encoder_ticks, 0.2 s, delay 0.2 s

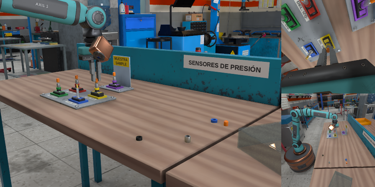R joints -15 16 86 0 78 95, 795 199 82, 0 0 -100, 98 17 0, 11. Camera 543 -873 296, 36 90 -25, 92 -38 -2
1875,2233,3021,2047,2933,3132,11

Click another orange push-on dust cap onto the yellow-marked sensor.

1875,2234,3028,2047,2926,3132,0
